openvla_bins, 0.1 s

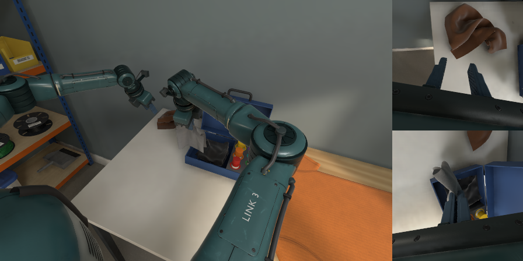R -20 -18 693, 9 52 85, 36 -81 46, 2. L -202 -96 845, 24 45 86, 79 42 -44, 40. Base. Camera 605, 5 -77 -64

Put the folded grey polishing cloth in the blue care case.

141 125 133 134 130 127 3 128 128 128 128 128 128 93 128 128 128
